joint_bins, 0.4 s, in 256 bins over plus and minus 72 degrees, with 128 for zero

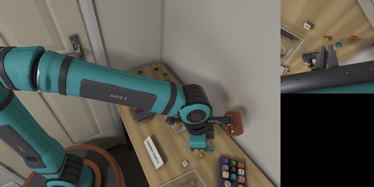R joints 35 -6 117 -4 53 14, 522 -342 66, 19 -20 -96, 73 68 0, 7. Camera 213 -483 632, 36 61 -70, 82 -57 -7

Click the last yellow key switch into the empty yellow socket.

128 129 130 128 124 128 20
